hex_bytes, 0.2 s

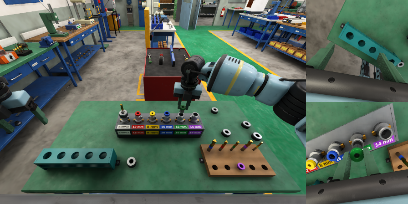R 146 409 420, -1 100 1, 99 1 -17, 27. L -439 339 259, -1 100 1, 94 0 35, 90. Base. Head 0 42. Camera 599, 0 67 74, 100 0 0

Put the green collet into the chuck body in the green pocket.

7F180C8507E380A801D498008008008008008002D9800800800800800
